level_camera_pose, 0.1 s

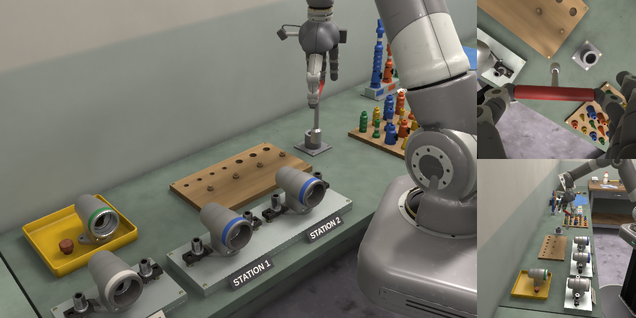R 177 511 1219, 0 100 1, 27 -1 96, 113, tips 0 -72 176, 30 96 176, 0 64 178, -30 98 175. Camera 1567, -2 50 86, 100 5 0
R544628555500600501527499596113t500500500i500500500m500500500r500500500

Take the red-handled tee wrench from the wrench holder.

R543626542500600500497500600098t500531500m500454494
